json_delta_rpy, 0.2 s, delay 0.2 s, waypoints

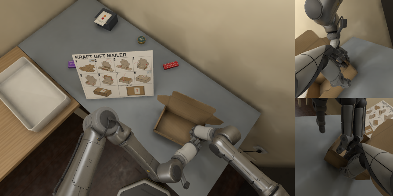R 628 -64 36, 0 -13 -99, 3 99 -13, 8, tips 17 40 132, 25 64 134, 7 64 133, -11 64 130. L 539 -40 95, 24 -10 -97, -90 36 -26, 69, tips 12 -8 134, 25 -94 135, 6 -93 136, -12 -94 131. Base. Camera 394 119 1026, 32 16 -93, 42 -91 -2

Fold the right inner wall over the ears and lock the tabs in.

{"right": {"position": {"x": -0.2, "y": 0.6, "z": -3.4}, "rotation": {"roll": 0.6, "pitch": 0.1, "yaw": -0.1}, "grip": 0.00, "thumb": {"thumb_x": -9.1, "thumb_y": 24.8, "thumb_z": -10.7}, "index": {"index_x": -1.9, "index_y": -13.0, "index_z": -5.2}, "middle": {"middle_x": -0.5, "middle_y": -5.7, "middle_z": -2.9}, "ring": {"ring_x": 0.0, "ring_y": -1.8, "ring_z": -0.8}}, "left": {"position": {"x": 1.8, "y": 0.8, "z": 0.0}, "rotation": {"roll": 0.4, "pitch": 0.0, "yaw": -0.2}, "grip": 0.67, "thumb": {"thumb_x": -0.2, "thumb_y": 1.2, "thumb_z": 0.1}, "index": {"index_x": 0.0, "index_y": 0.2, "index_z": 0.0}, "middle": {"middle_x": 0.0, "middle_y": -0.8, "middle_z": -0.5}, "ring": {"ring_x": 0.0, "ring_y": 0.4, "ring_z": 0.0}}, "base": {"forward": 0.0, "left": -0.2, "turn_left": 0.0}}
